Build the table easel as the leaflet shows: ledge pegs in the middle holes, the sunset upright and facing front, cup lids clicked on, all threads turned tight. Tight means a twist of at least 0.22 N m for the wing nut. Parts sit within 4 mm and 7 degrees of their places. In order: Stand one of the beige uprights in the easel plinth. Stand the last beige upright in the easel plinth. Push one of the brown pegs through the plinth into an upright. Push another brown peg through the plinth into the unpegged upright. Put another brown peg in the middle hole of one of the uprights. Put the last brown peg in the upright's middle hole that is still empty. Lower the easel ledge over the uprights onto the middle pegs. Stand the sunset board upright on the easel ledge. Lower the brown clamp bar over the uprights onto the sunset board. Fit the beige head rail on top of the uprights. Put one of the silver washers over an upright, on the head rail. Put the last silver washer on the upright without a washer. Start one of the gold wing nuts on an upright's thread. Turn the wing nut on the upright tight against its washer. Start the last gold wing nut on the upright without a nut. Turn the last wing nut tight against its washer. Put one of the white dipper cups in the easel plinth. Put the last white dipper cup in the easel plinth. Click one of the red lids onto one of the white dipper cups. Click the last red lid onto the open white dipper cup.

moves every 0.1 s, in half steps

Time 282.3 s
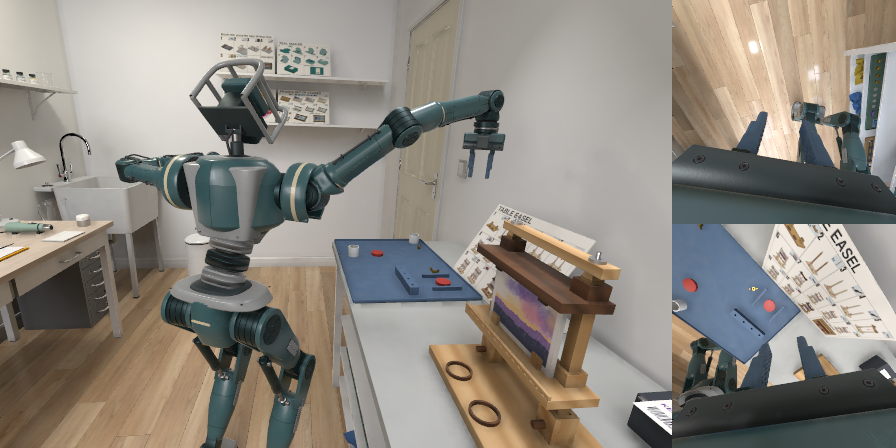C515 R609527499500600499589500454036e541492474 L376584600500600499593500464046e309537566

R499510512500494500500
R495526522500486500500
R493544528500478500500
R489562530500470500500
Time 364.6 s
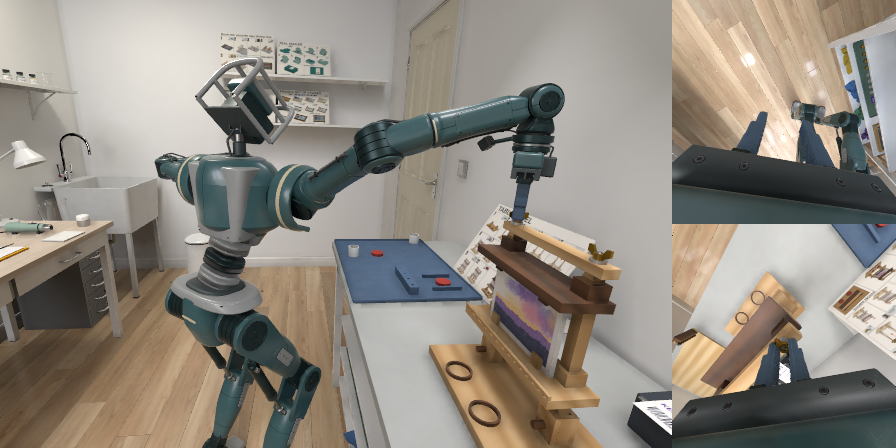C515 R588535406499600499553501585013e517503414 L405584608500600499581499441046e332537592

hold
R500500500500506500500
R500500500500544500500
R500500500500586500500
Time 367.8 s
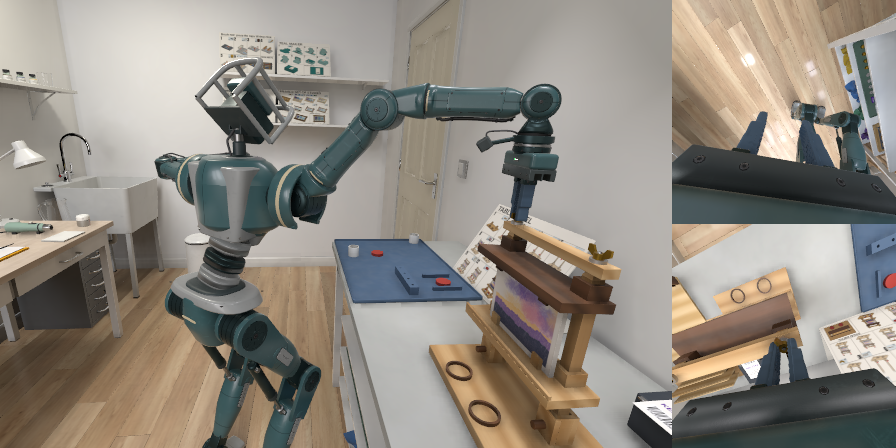C515 R588535405499600499516501599012e523483442 L405584608500600499581500441046e332537592

R502502501498562499500
R502502501500522500500
hold
hold
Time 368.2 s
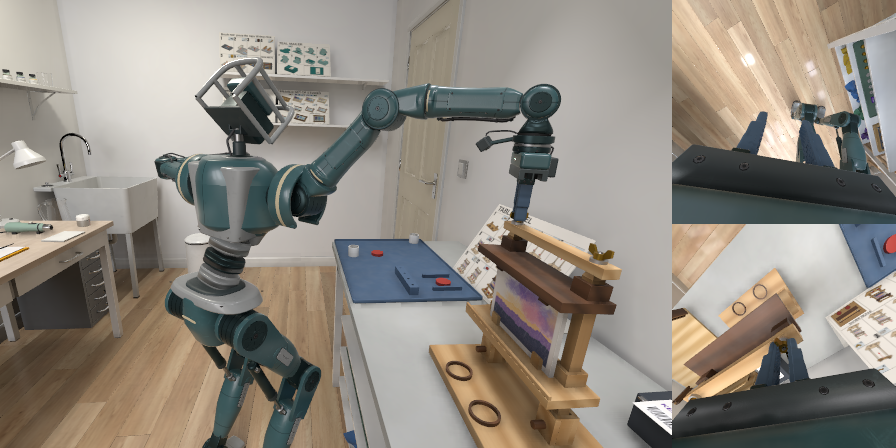C515 R588535405499600499534502594012e524483445 L405584608500600499581499441046e332537592

R500502503500456500532
R500502503500410500500
R498500499500394500500
R498498499502394501500
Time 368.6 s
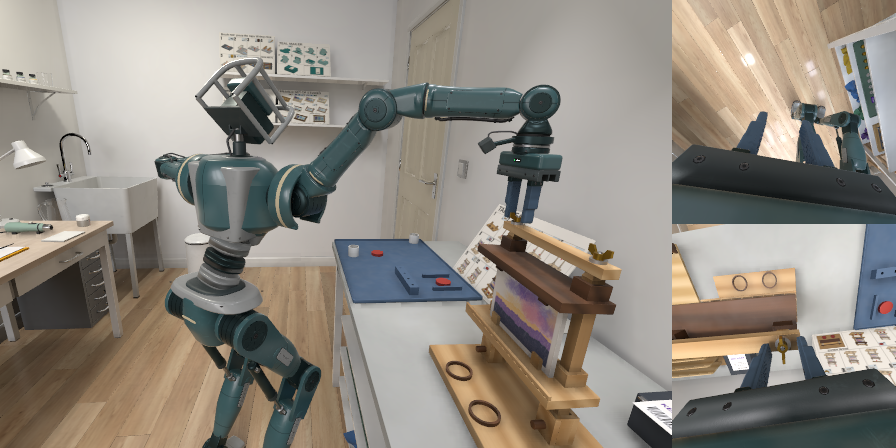C515 R588535406499600499473501596041e522483441 L405584608500600499581499441046e332537592

R500498500502394501500
R501500498500394500500
R500502500500394500500
R500500500500394500500
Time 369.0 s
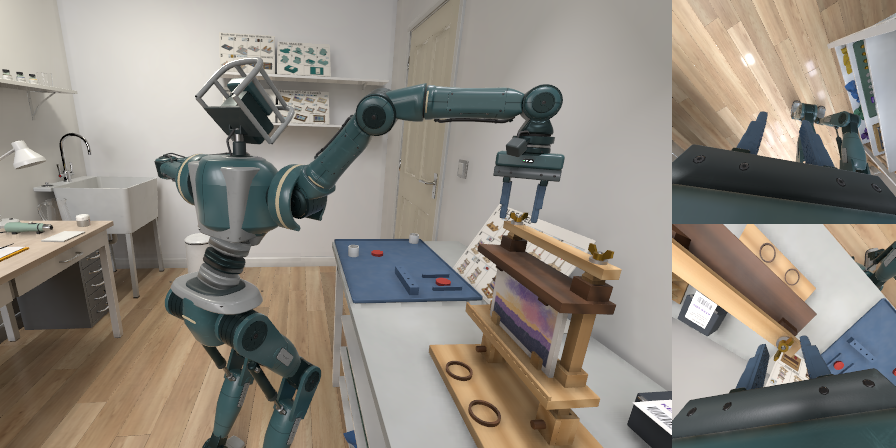C515 R588535406499600499417500556044e520485435 L405584608500600499581499441046e332537592

R500500500500394500500
R498500499500394500500
R500500500500394500500
R500500500499394502500
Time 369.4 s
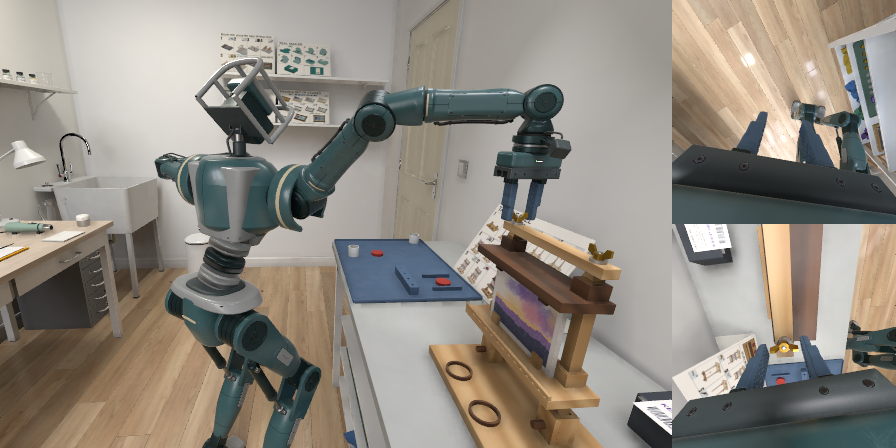C515 R588535406499600499402499480044e518487429 L405584608500600499581499441046e332537592

R500500500500394500500
R500500500500394500500
R500500500500394500500
R500500500500394500500
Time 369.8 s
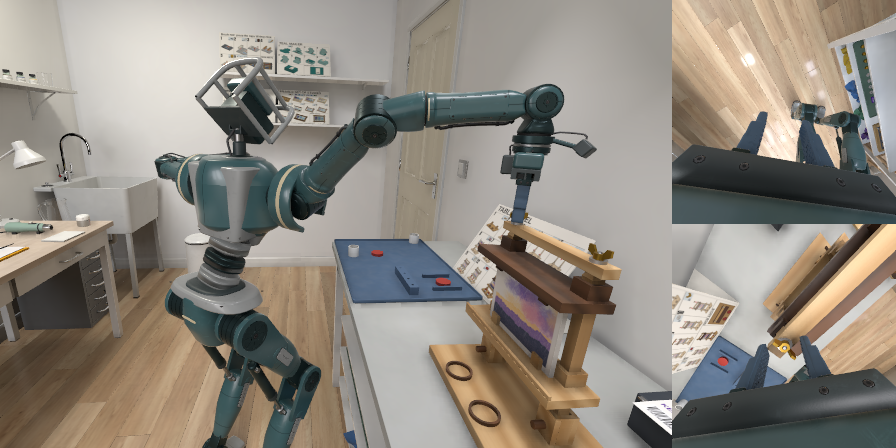C515 R588535406499600499455499411044e517490425 L405584608500600499581499441046e332537592

R500500500500394500500
R500500500500394500500
R500500500500394500500
R498500499500394500500
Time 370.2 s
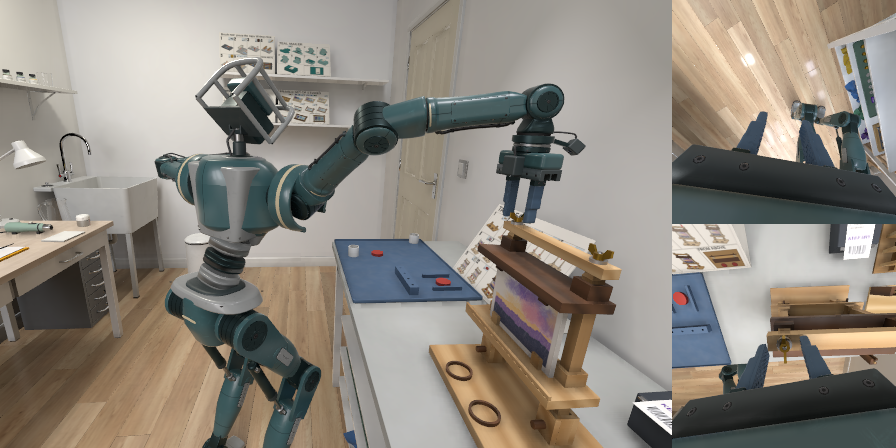C515 R588535406499600499533499405044e516494421 L405584608500600499581499441046e332537592

R500500500500394500500
R500500500500394500500
R500500500499394502500
R500500500499394502500
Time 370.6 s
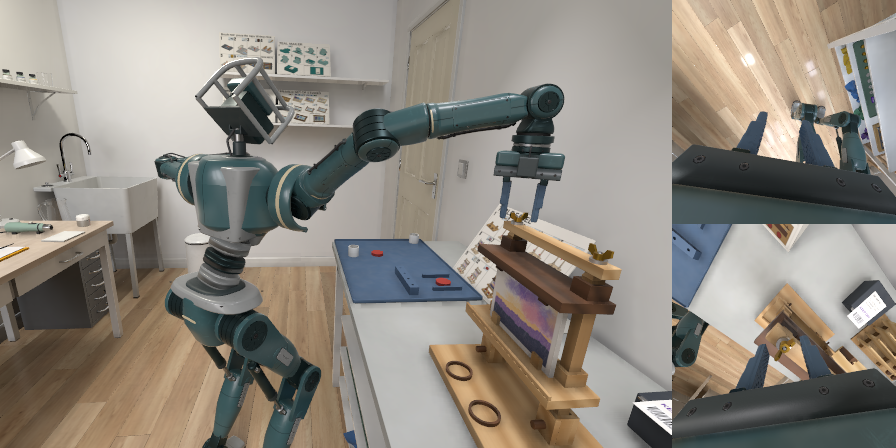C515 R588535406499600498590500457044e516497417 L405584608500600499581499441046e332537592

R500500500500394500500
R500500500502394501500
R499502502502394501500
R500500500500394500500
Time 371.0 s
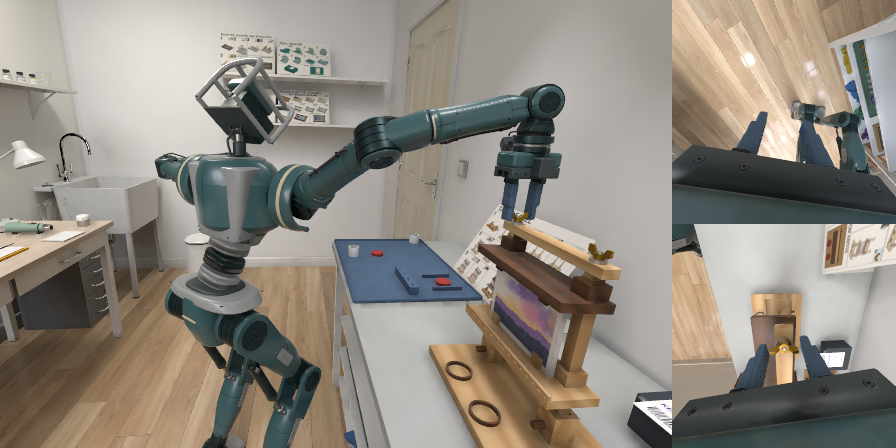C515 R588535406499600499594501535044e517500415 L405584608500600499581499441046e332537592

R498500499500392500500
R500500500500400500500
R500500500500438500500
hold
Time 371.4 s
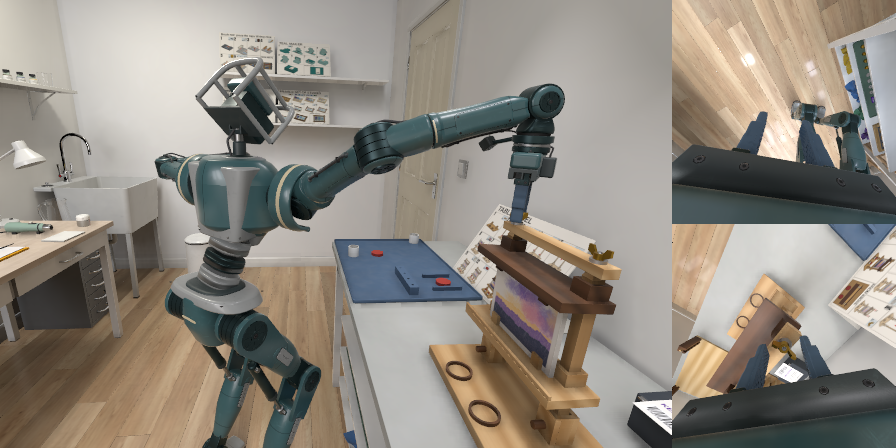C515 R588535406499600499559501581044e517503414 L405584608500600499581500441046e332537592

hold
R500500500500500500460
R500500500500500500460
R500500500500500500460
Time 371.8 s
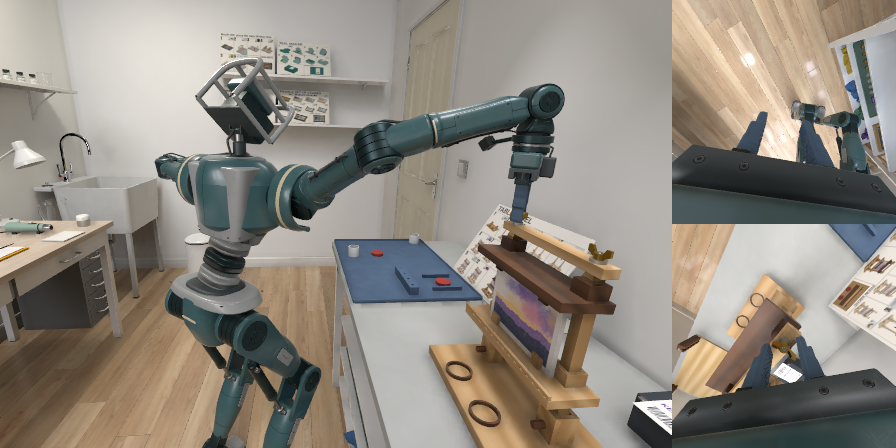C515 R588535406499600499559501581030e517503414 L405584608500600499581500441046e332537592

R500500500500500500466
hold
hold
hold
hold
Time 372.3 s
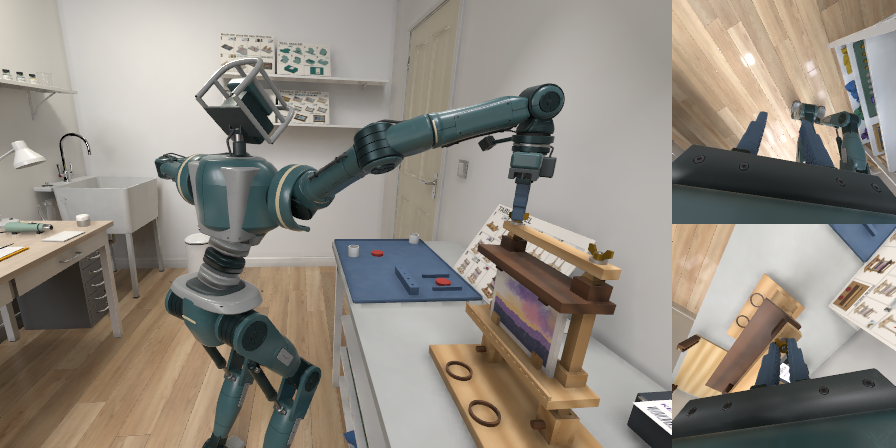C515 R588535406499600499559501581012e517503414 L405584608500600499581499441046e332537592

R500500500500508500500
R500500500500546500500
R500500500500588500500e497482510
R500500500500606500500
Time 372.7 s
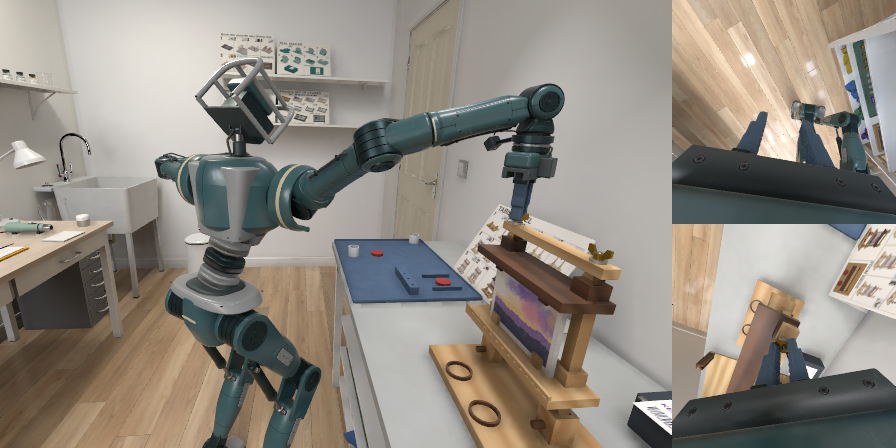C515 R588535406499600499576501565012e517501415 L405584608500600499581500441046e332537592

R500500500500608500500
R500500500499610502500
R500500500499610502500
R500500500500610500500
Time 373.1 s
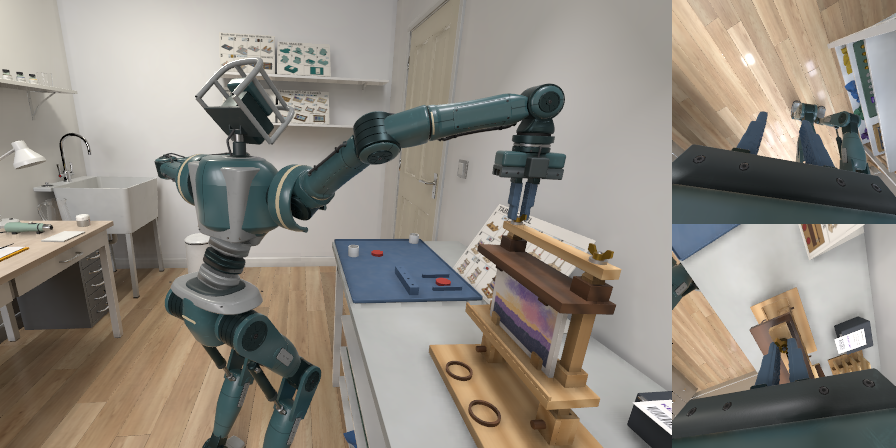C515 R588535406499600499598501479012e517498417 L405584608500600499581500441046e332537592

R500500500500610500500
R500500500500610500500
R500500500500608500500
R500500500500608500500
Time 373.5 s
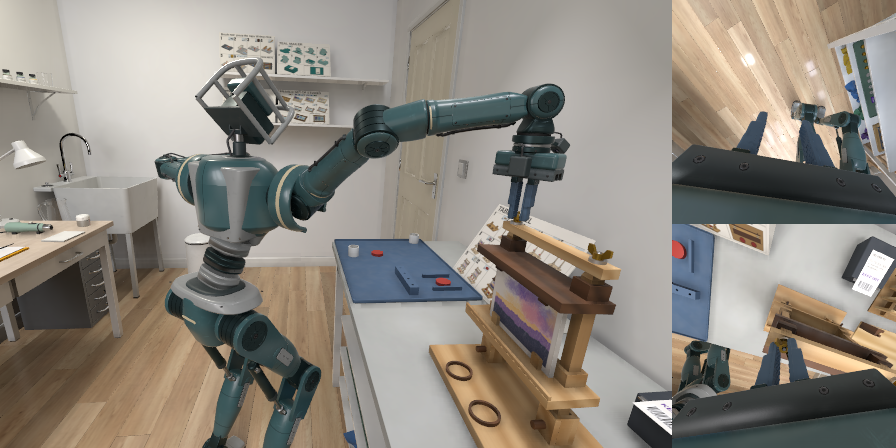C515 R588535406499600500559500419012e516495420 L405584608500600499581500441046e332537592

R500500500499610502500
R499500502499610502500
R500502503498610499500
R500502503498610499500
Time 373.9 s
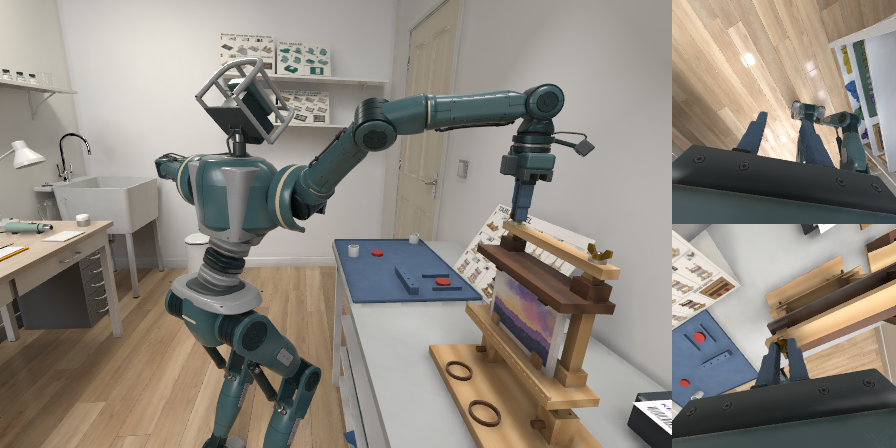C515 R588535405500600499471499404012e516491423 L405584608500600499581500441046e332537592

R500502503500610500500
R500502503502608501500
R500502503500608500500
R500502503500610500500
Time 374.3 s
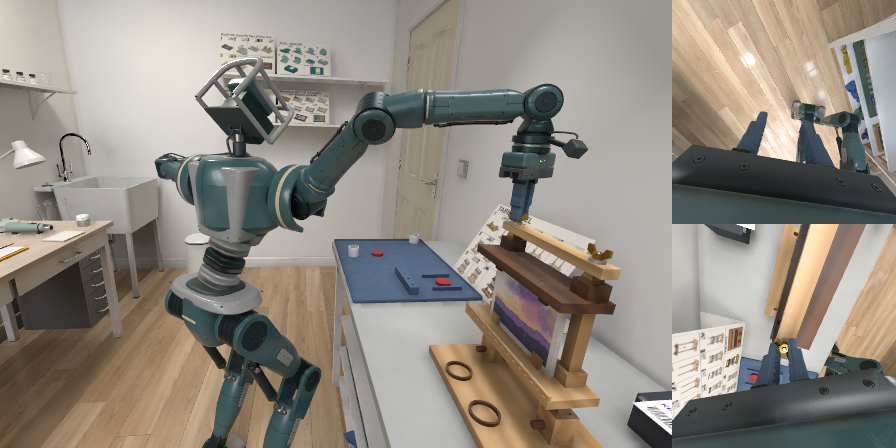C515 R588535405499600499415499447012e517488427 L405584608500600499581500441046e332537592

R502502504500610500500
R502502504500608500500e511486531
R502502504501608498500
R502502504501610498500
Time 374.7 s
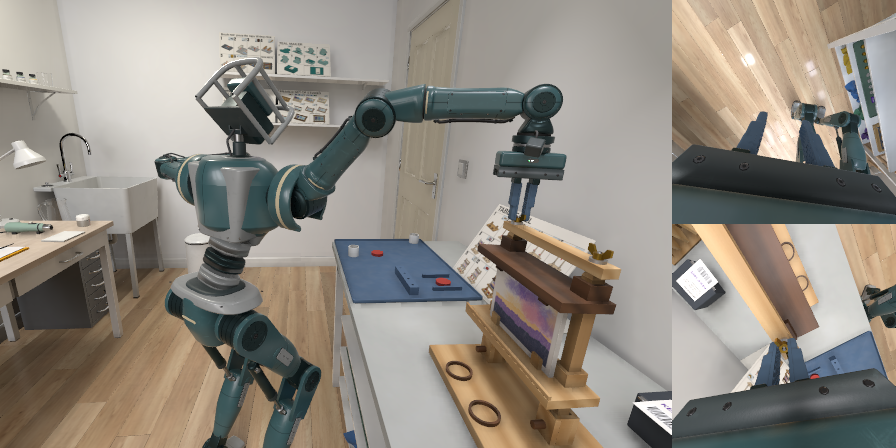C515 R588535405499600498406500535012e519485433 L405584608500600499581500441046e332537592

R500502503501602498500
R500502503500566500500
hold
hold
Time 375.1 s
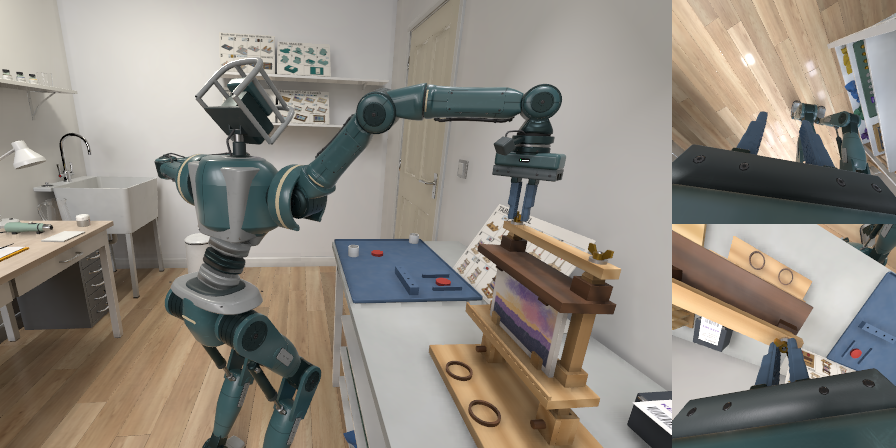C515 R588535405499600498433501575012e520484437 L405584608500600499581500441046e332537592

hold
R500500503500502500518
R500500503500500500500
R499496502
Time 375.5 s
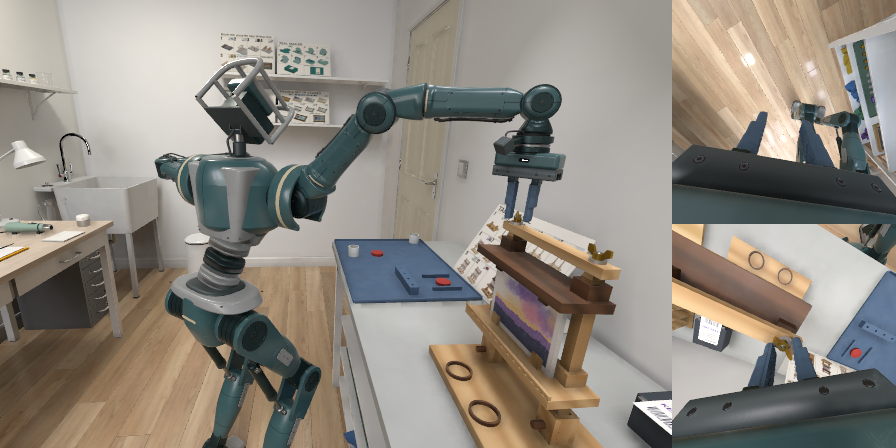C515 R588535406499600498434500575028e520484437 L405584608500600499581499441046e332537592

R498490499
R498480499
R500470500
R502464501
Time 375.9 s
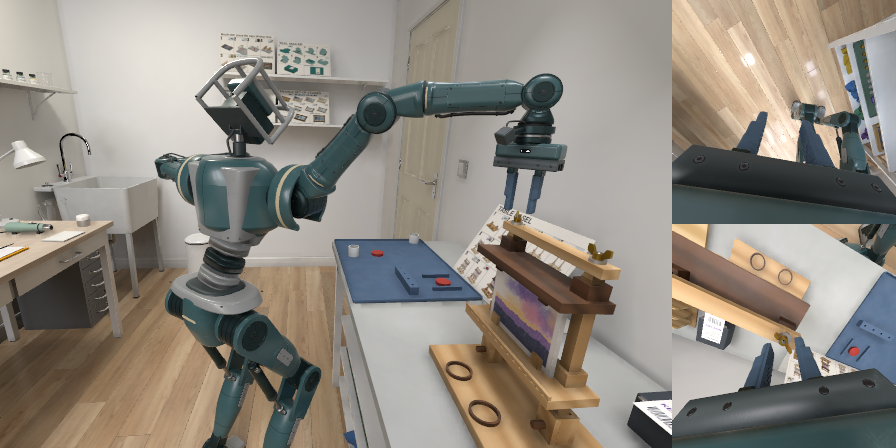C515 R588530406499600498434501575030e520484437 L405584608500600499581499441046e332537592

R502466501
R500476500
R500486500
hold
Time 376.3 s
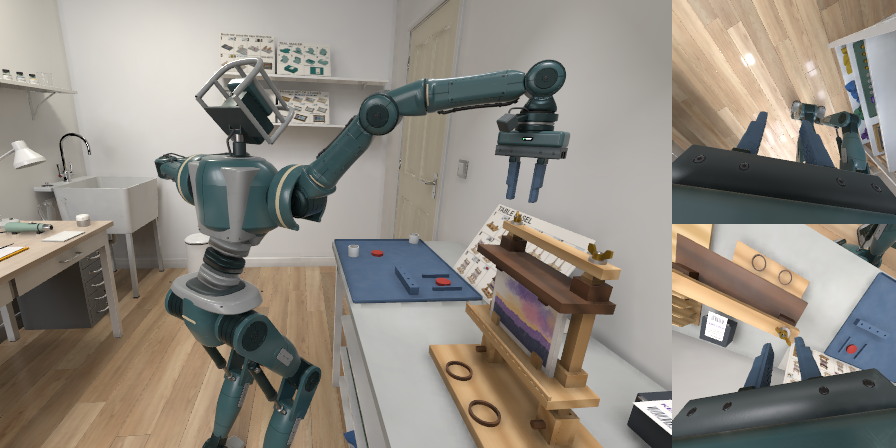C515 R588525406499600498434501575030e522485438 L405584608500600499581499441046e332537592

R500498500
hold
hold
R497502508501496498536
R491504518501494498500
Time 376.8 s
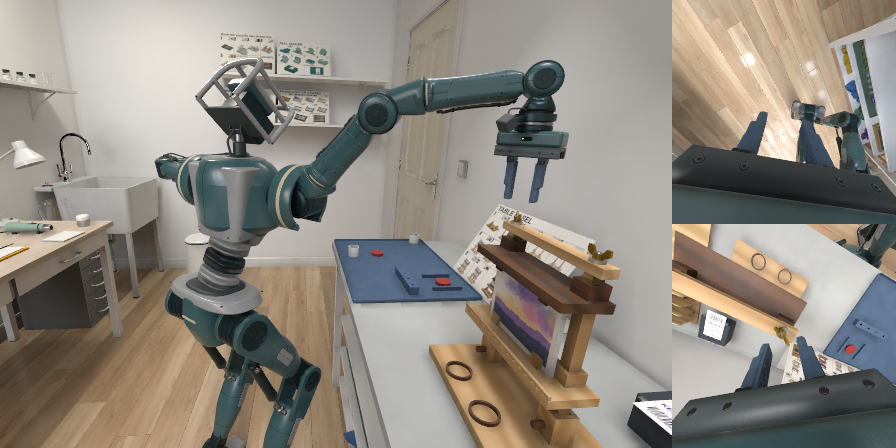C515 R588526407500600499432500574040e521484438 L405584608500600499581500441046e332537592

R479506537502488497500
R469510552507482495500e431472471
R461512566509478495500e413500416
R455510576511474493500e417526396
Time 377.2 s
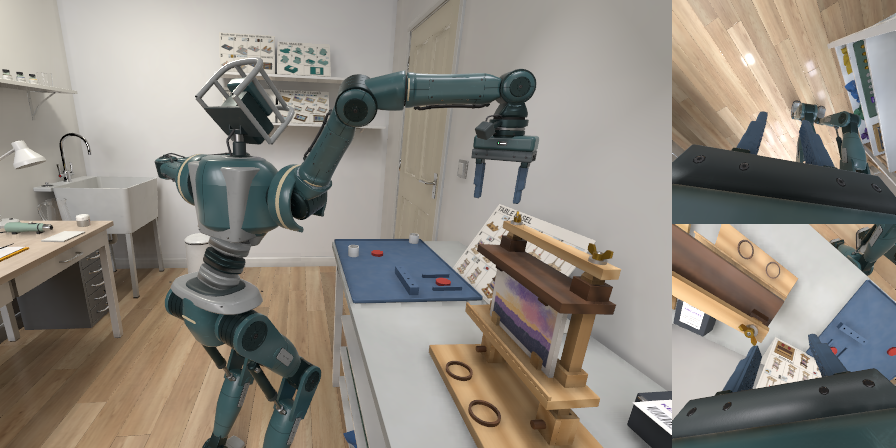C515 R581528419503600504423500563066e507480431 L405584608500600499581500441046e332537592

R452510587510470490500e429538409
R448512594512468491500e445542428
R444514596512468494500e463548437
R442516597514468496500e482560440
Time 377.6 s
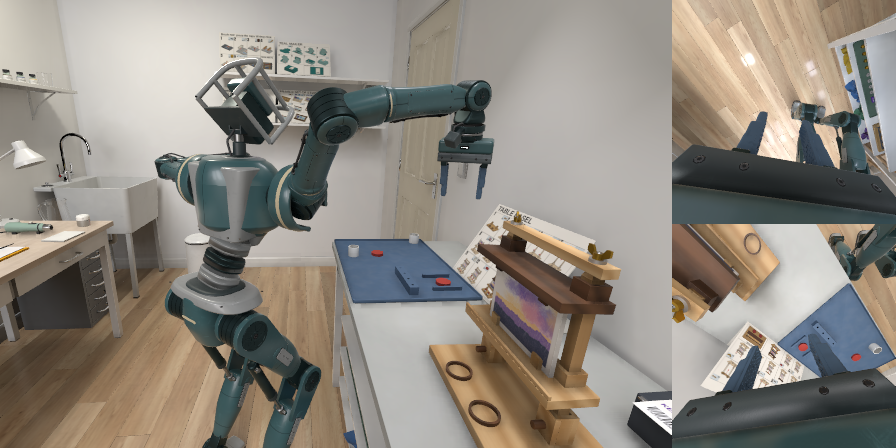C515 R571531437508599512411501546066e495489414 L405584608500600499581499441046e332537592

R442516597515468497500e500572442
R442516597514468498500e521580451
R442516599514466498500e536574464
R442516599516466500500e530550481
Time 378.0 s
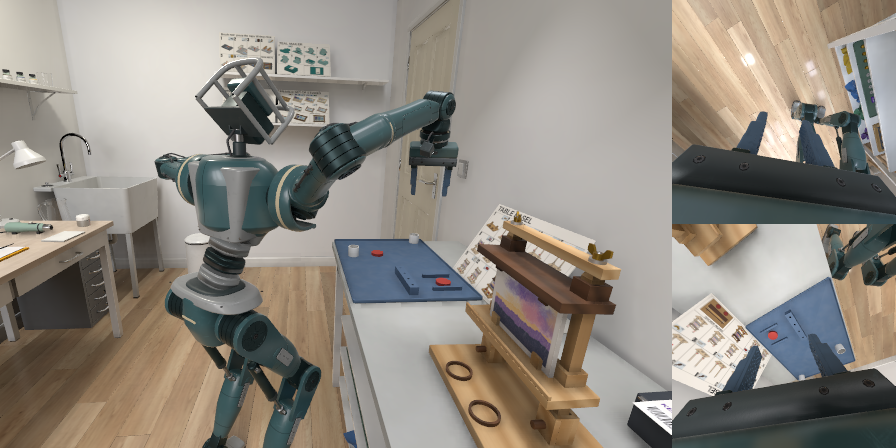C515 R557534461507597525402502520066e497505403 L405584608500600499581500441046e332538592

R440518598516466502500e525528491
R442524597516468502500e528520500
R444532593513468503500
R448546589512468504500e531508509
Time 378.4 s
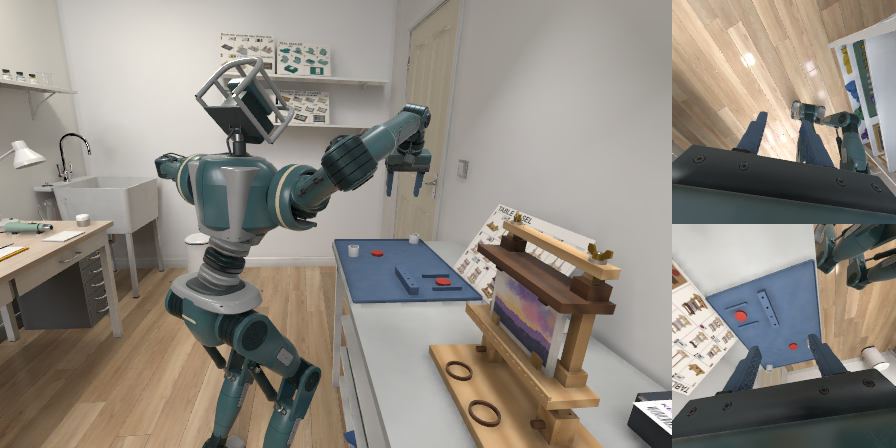C515 R545540481500594535400502497066e503509402 L405584608500600499581500441046e332537592

R449556587510470503500e537506514
R450562586509472505500e550512517
R453564582509472505500e561518523
R454564581508472506500e570522530
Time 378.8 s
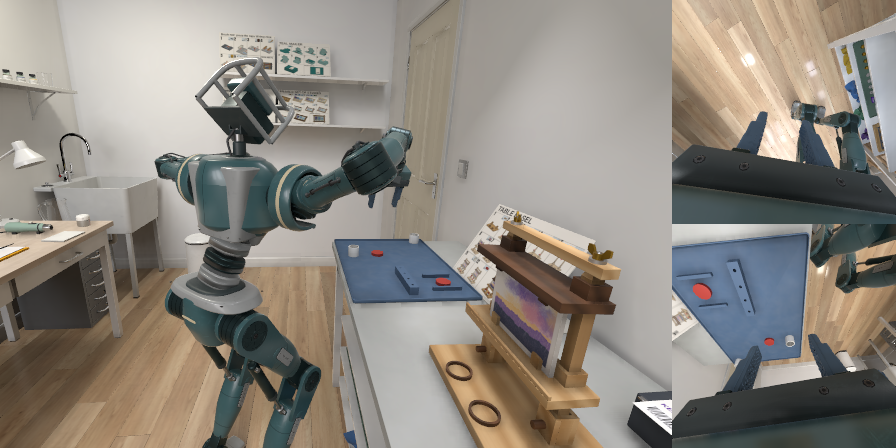C515 R534553499491591540403501475066e513512406 L405584608500600499581500441046e332537592

R451564581508472506500e579526542
R453564582508472506500e589538552
R461562579506472505500e598564562
R473554570506476505500e593590566
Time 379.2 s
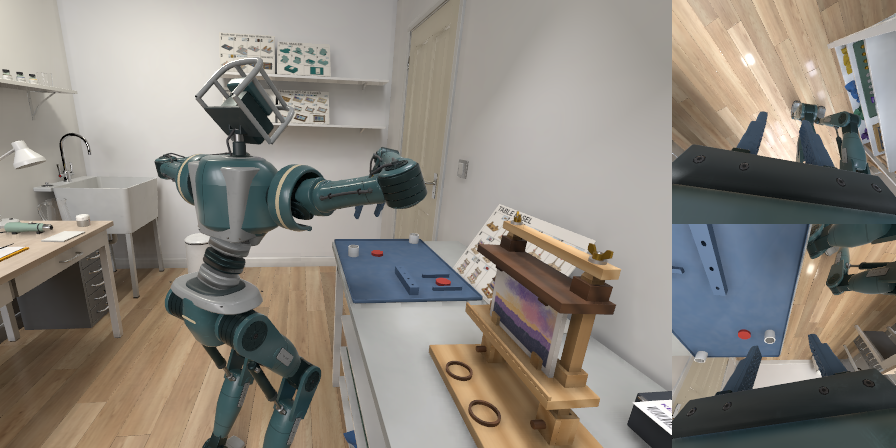C515 R525565516481589541410501456066e532521417 L405584608500600499581500441046e332537592

R482546562503478505500
R487544561505480504500e571650587
R493548571505478504500e553650603
R494552579505474504500
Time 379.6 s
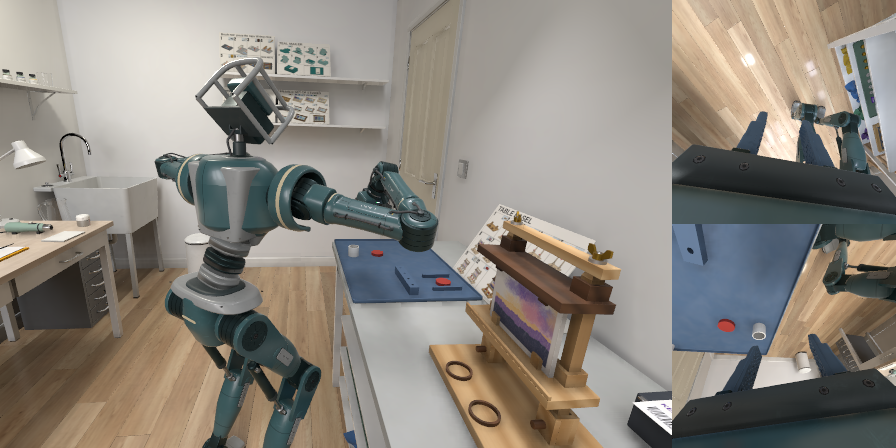C515 R523575530471587540419500441066e547550435 L405584608500600499581500441046e332537592

R493554586503470502500
R493558589503470502500
R493560589505470504500
R493560589505470504500
